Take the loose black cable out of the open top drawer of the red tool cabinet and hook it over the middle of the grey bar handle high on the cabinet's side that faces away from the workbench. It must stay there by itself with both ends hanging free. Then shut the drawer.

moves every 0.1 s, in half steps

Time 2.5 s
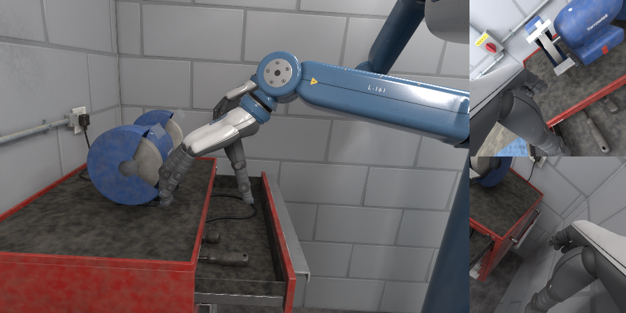C517 R502557564500600500400500499136t521485675i530648677m506649678r482650673l460647646e643500568 L490564390500600500600500500136t521515675i530352677m506351678r482350673l460353646e624510347

R502496498 L502498498
Ri499500500m500498500
Ri497500500m500473498r500485502l500497502
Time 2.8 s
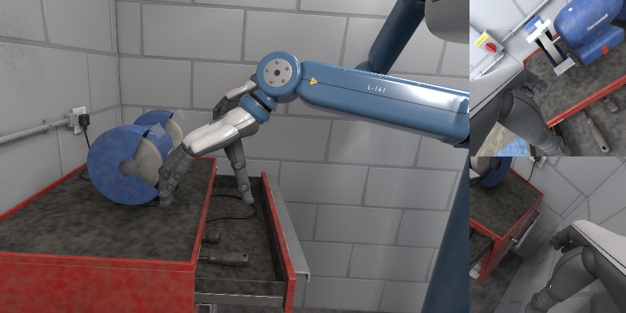C517 R502557564500600500400500499136t521485675i529648677m506647678r482649673l460647646e643500568 L490564390500600500600500500136t521515675i530352677m506351678r482350673l460353646e624510347

R504498497i494500500m501437479r501441491l502469509
Ri493500499m502423446r502416458l509424494
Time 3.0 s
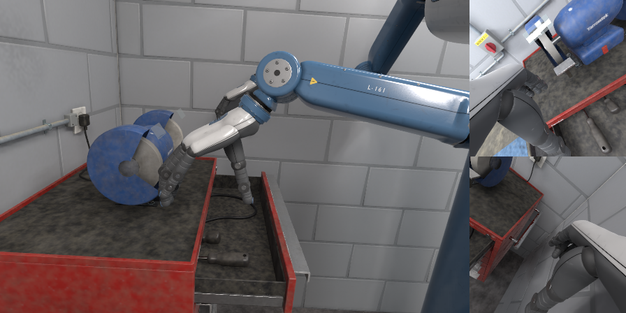C517 R502557564500600500400500499118t521485675i525648677m506600666r483607670l462626654e643500568 L490564390500600500600500500136t521515675i530352677m506351678r482350673l460353646e624510347

Rm503445439r503430424l510414454 L504498497
Rm502477457r502469435l506446436
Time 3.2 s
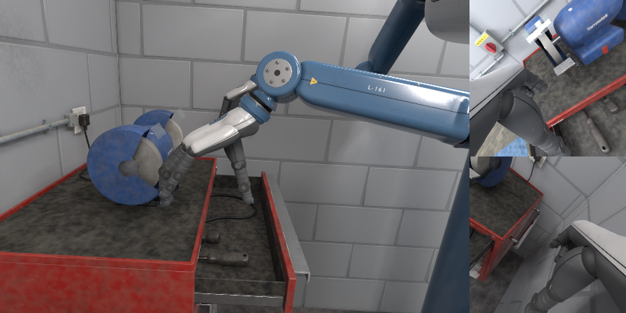C517 R502557564500600500400500499098t521484675i522644678m508564620r485557613l469557622e643500568 L490564390500600500600500500136t521515675i530352677m506351678r482350673l460353646e624510347

Rm501495484r501494470l501486452
Rm500499491r501500497l500501478
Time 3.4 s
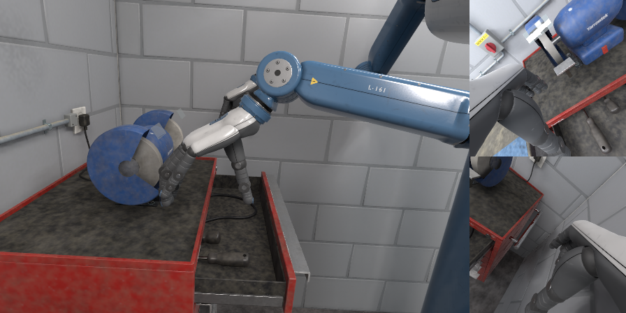C517 R502557564500600500400500499097t521484675i522643678m509562612r485556598l469555591e643500568 L490564390500600500600500500136t521515675i530352677m506351678r482350673l460353646e624510347

Ri500501500m500500493r501500496l501501491
R505500483500496500500t500503501i500498500m500500495 L521500505t500497501i500503501m500504500r500504500l500503501
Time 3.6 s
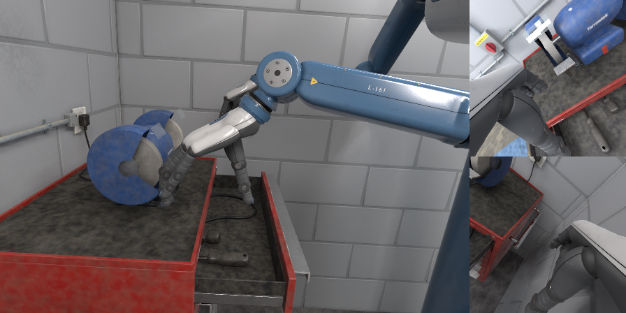C517 R502557564500600500400500499097t521484675i522644678m509562606r486557597l470555586e643500568 L490564390500600500600500500136t521515675i530352677m506351678r482350673l460353646e624510347

R510504460500490500500t500507501i500495500 L551500514t500493501i500507501m500507500r500507500l500505503
R514510435500484500500t500510501i500491500 L583504523t500490501i500510501m500510500r500510500l500507504
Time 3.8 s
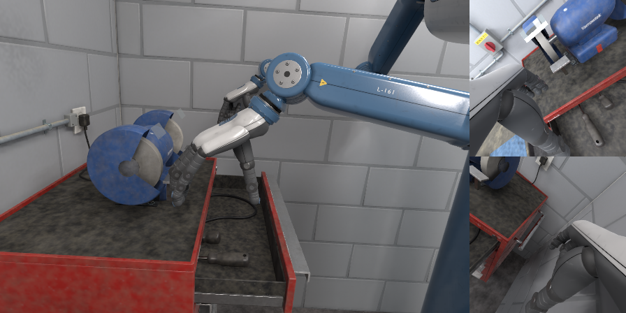C517 R502558561500600500400500496092t522488676i522640678m509562606r486557594l470555585e643500568 L494565391500600500600500500136t521512676i530355678m506355678r482354673l460356647e628511346

R519514416500480500500t500511501i500491500 L600504529t500490500i500510500m500511500r500510500
R520518408500478500500t500510500i500490500 L607506533t500490500i500509500m500511500r500511500l501506503
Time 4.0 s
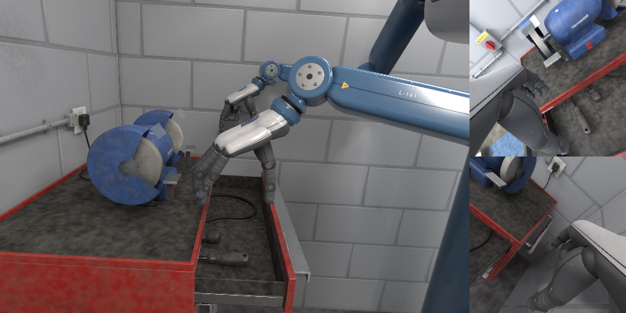C517 R504559552500600500401500489081t522495677i522634678m509562606r486557594l470555585e644501567 L505565394499600500600501500122t522505677i530363678m506362678r482361673l460360650e637513346

R519518404500476500500t500510500i500490500 L607506535t500490500i500510500m500511500r500511500l501506503
R517520404498474500500t499511500i499489500 L607508533t500489500i500510500m500510500r500511500l500508503
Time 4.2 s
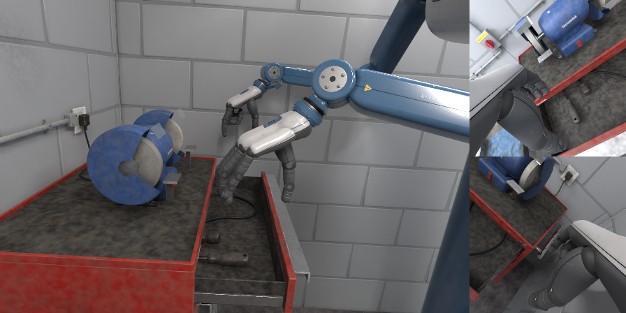C517 R507562540500600501403500477069t522503677i522626678m509562606r486557594l470555585e644502565 L519566399499600500600501500105t522497677i530371678m506371678r482370673l461365652e647514347

R517524404496474499500t499511500i499489500 L607508533t500489500i500511500m500511500r500511500l500509503
R517528406493474497500t500511500i500489500 L607508533t500489500i500511500m500511500r500510500l500507503e580500505
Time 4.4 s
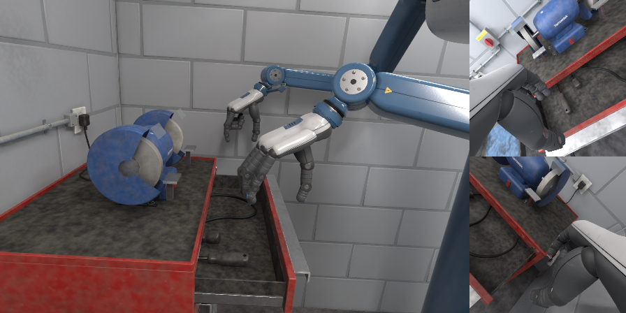C517 R508565529501600500405501468058t521510677i521618678m509562606r486557594l470555585e644502564 L530567403499600500600501500091t522490677i530378678m506377678r482377673l461371654e657514348

R517528406493472497500t500510500i500490494 L607508535t500489500i500511500m500511500r500510500l500507502e580496505
R518530408491470497500t500509498i500490487 L607508533t500490500i500510500m500511500r500511500l500509501e582492509
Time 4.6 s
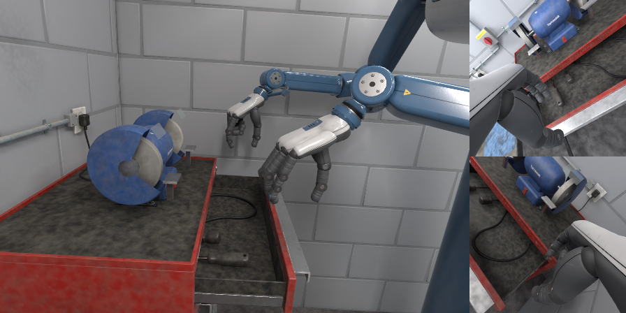C517 R510569519502600498409501458048t521516677i521610675m509562606r486557594l470555585e642503562 L541567407499600500600501500077t522483677i530385678m506384678r482383673l461376655e666514348

R518532408491468495500t500509493i501491482 L609506533t500490500i500510500m500511500r500511500l500510500e583490511
R516536410489468496500t501510486i502491485 L609510535t500491500i500511500m500511500r500511500l500510499e583486511
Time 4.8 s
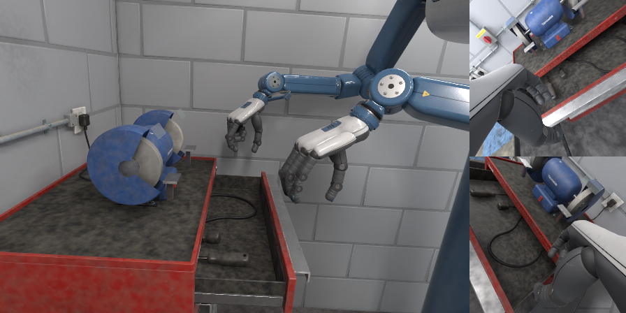C517 R511572512504600496413501450040t521521674i522605665m509562606r486557594l470555585e639503561 L550568409499600500600501500068t522479677i530389678m506390678r482389673l461381655e676513350

R514540413489468496500t501508485i502491492 L607514535502498498500t500491500i500511500m500510500r500511500l500510500e583482513
R514550421489470496500t500503492i502490497 L594534529t500491500i500506500m500505500r500505500l500510500
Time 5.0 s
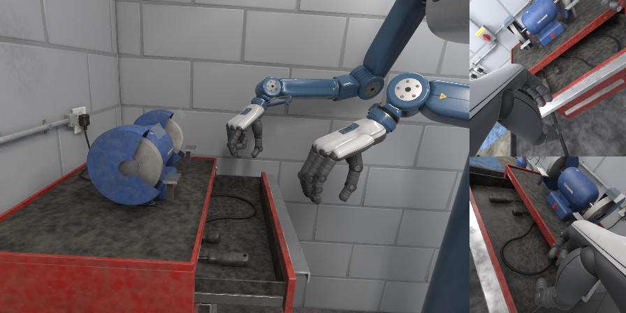C517 R513577500507600493422501437029t522529662i524598657m509562606r486557594l470555585e635504559 L564570414499600501600501501052t522472677i530398678m506398678r482398673l461389655e686510351

R512564433491470493500t501504491i501494499e456510465 L575564522t500491500i500506500m500505500r500505500l500510500
R507576456491474495500t502506494i501494500 L547588515t500498499i500504499m500502499r500504500l500508500
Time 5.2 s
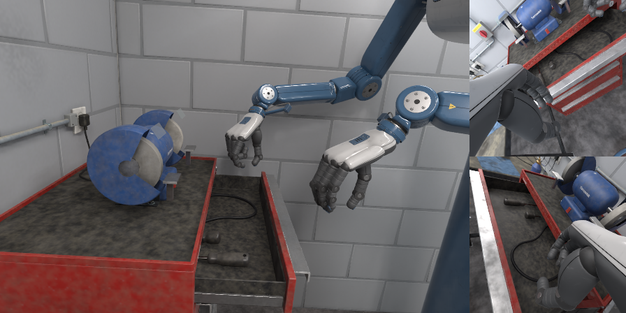C517 R515585494510599491430501429025t523531658i524594657m509562605r486557594l470555585e631505555 L571578417500600500600500501045t522466677i530401678m506400678r482399673l461396655e693509352

R501578480493480497500t502509495 L521598505t501485497i500512498m500507499
R499570496495486497500t501510498i500497500 L504588499t500499500i500501500m500502500l500501500
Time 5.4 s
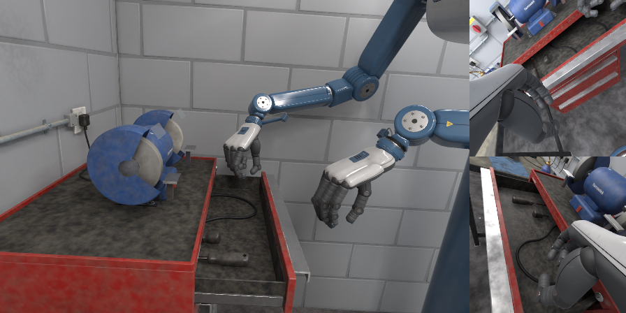C517 R515594492513599490435501424019t524536655i525591657m509562605r486557594l470555585e627506552 L572589417500600500600500501034t522460675i530407677m506404677r482402673l461399655e694509354

R500554500498490498500t500505500 L502572498500500500500t500497500i500501500l500501500
R500530500498494500500t500502498i501494497m500500498r500501498l500501499 L502544498t499505502i500495501e488504504
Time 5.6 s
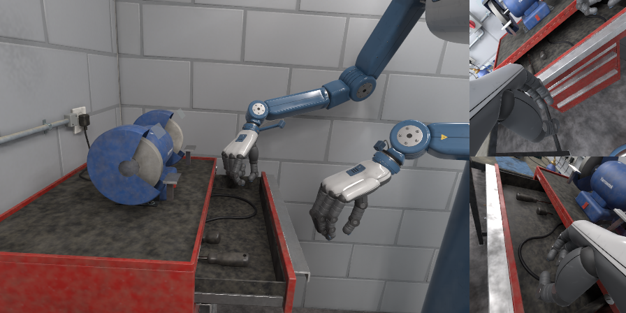C517 R514599492514598489438500422014t524540655i525591657m509561605r486557594l470555585e623506550 L572596417501600500600499501037t522462676i530405678m506403678r482402673l461399655e694509356

R504510501t500498500i500499500m500501500r499500500l500501500 L504516499
Rt501502500i500501500m500500501 L504500499
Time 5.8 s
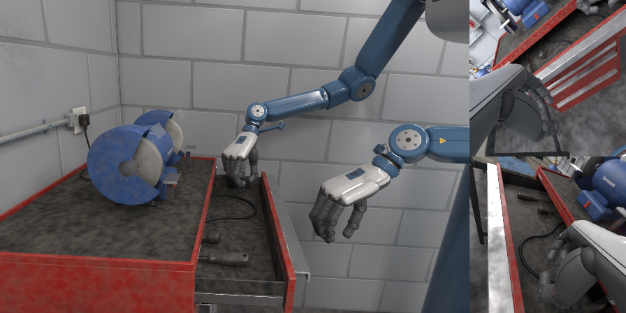C517 R515600492514598489438500422014t524539654i525589656m509562604r486557594l470556584e623506549 L572597417500600500600500501040t521464677i530403678m506403678r482402673l461399655e693509356

Rt501503500i500499500m500500501r499500500
Rt500503500i499501500
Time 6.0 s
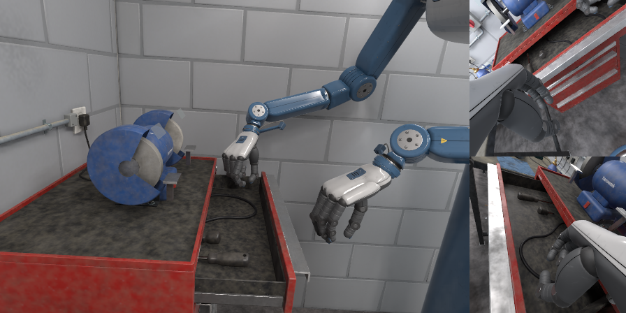C517 R515600492513598489438500422012t525542654i525589656m509561605r485557594l469556584e623506549 L572597417500600500600500501040t521464677i530403678m506403678r482402673l461399655e693509356

hold
R500498498r501500500
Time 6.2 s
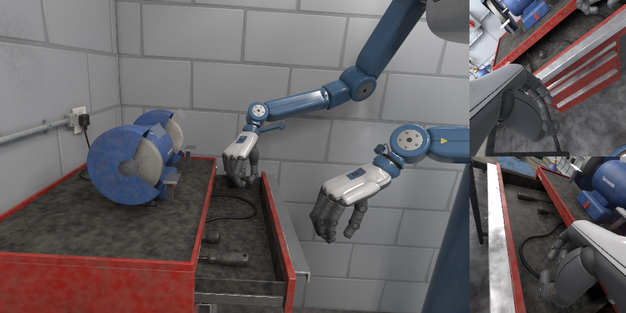C517 R515600492513598489438500422012t524542654i525590656m509561605r485557594l469556584e623506549 L572597417500600500600500501040t521464677i530403678m506403678r482402673l461399655e693509356

L499498496
R502496498
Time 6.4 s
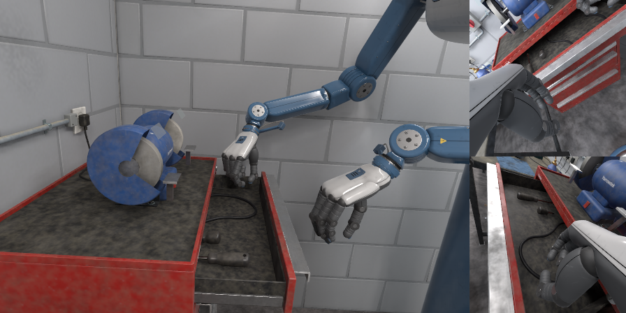C517 R515600492514598489438500422012t524543654i525591657m509561605r486557594l470556584e623506549 L572597417500600500600500501040t521464677i530403678m506403678r482402673l461399655e693509356

hold
hold
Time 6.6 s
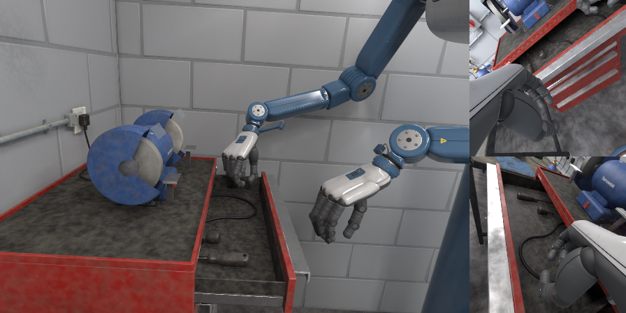C517 R515600492513598489438500422012t524543654i525591657m509561605r486557594l470556584e623506549 L572597417500600500600500501040t521464677i530403678m506403678r482402673l461399655e693509355

hold
R504520499 L502498500
